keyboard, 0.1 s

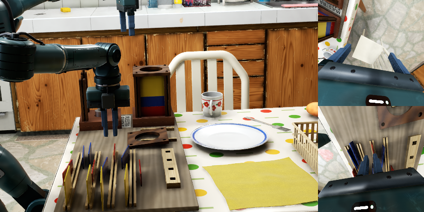R -145 441 1250, -1 100 0, 100 1 7, 13. L -125 254 1836, 1 100 0, -31 0 95, 110. Base. Camera 532, -1 29 96, 100 3 0

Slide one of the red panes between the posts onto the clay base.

R> d1 f5 s1
